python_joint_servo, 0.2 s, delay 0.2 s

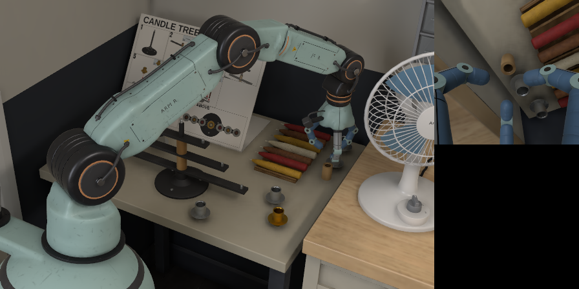R joints 28 48 60 5 63 -60, 552 -301 83, 1 0 -100, 87 50 0, 47, tips 0 -32 133, 27 16 132, -27 16 132. Torso joints 222. Base. Camera -848 -716 1039, 74 39 -55, 48 -88 2
arm.servo_j([0.487, 0.842, 1.047, 0.093, 1.097, -1.042])
arm.gripper.move(0.047)
arm.move_thumb(0.000, -0.032, 0.133)
arm.move_index(0.027, 0.016, 0.132)
arm.move_middle(-0.027, 0.016, 0.132)
torso.move(0.222)
base.move(0.000, 0.000, 0.000)

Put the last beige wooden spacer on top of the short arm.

arm.servo_j([0.479, 0.882, 1.074, 0.095, 1.027, -1.039])
